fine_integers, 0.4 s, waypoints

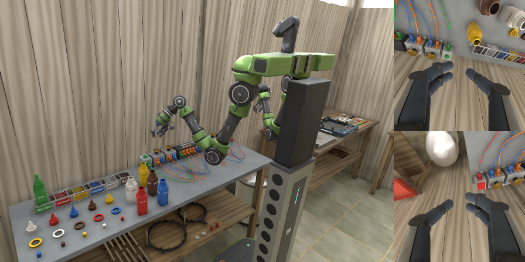R 484 -458 330, 42 -11 -90, 19 98 -3, 22, tips 0 -20 145, 12 19 147, -12 19 147. L 483 459 330, 42 11 -90, -19 98 3, 23, tips 0 21 146, 12 -19 146, -12 -19 147. Base. Camera -675 1136 902, 71 -60 -38, -63 -78 5
48401,-45786,33027,2476,26818,-1047,2164,0,-1993,14527,1151,1860,14670,-1151,1901,14712,48279,45925,32972,-2478,26803,1062,2277,0,2058,14555,1152,-1941,14641,-1151,-1916,14677,0,0,0

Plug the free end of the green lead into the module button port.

done
